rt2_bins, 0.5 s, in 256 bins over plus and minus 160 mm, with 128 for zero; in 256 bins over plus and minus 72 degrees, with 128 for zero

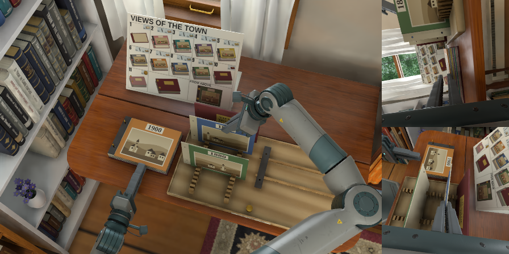R 558 -474 166, 30 39 -87, 80 -60 1, 4. L 572 -174 50, 80 -60 -6, -4 4 -100, 12. Base. Camera -27 -204 1305, 48 -12 -87, -32 -94 -4

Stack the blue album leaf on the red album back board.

0 128 129 216 129 129 128 255 128 128 128 128 128 128 230 128 128 128
